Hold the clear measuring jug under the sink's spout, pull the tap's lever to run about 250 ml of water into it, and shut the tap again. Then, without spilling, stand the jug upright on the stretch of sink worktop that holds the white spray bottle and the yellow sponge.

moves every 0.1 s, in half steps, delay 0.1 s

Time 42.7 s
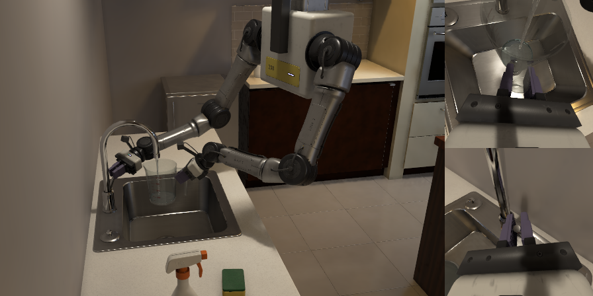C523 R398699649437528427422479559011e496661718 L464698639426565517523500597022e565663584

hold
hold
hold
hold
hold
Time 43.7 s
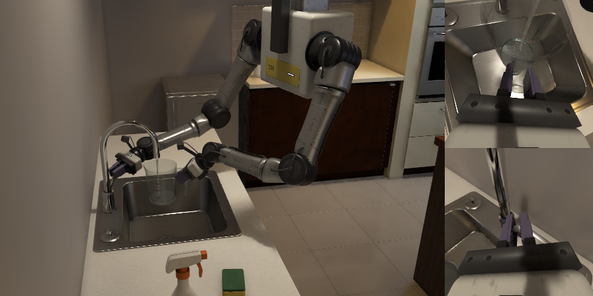C523 R398699649437528427422479559011e496661718 L464698639426565517523500597022e565663584

hold
hold
L499498502500500503500
hold
hold
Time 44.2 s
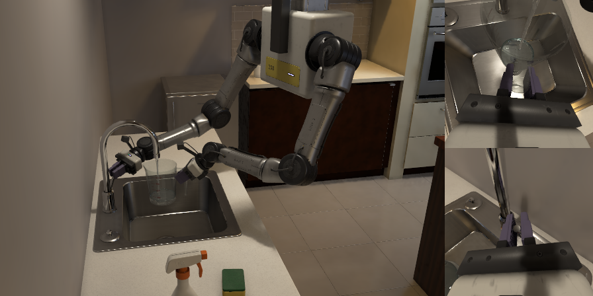C523 R398699649437528427422478559011e497661718 L464698639426564517523500597022e565663585

hold
hold
hold
hold
hold
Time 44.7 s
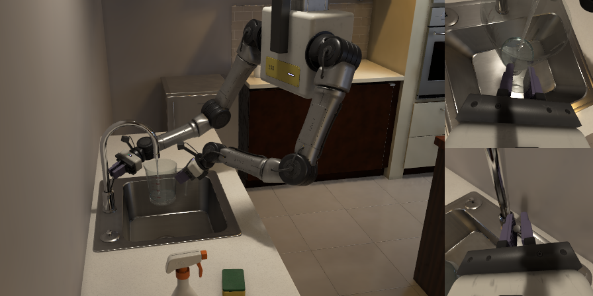C523 R398699649437528427422478559011e497661718 L464698639425564517523500597022e565663585

hold
hold
hold
hold
hold
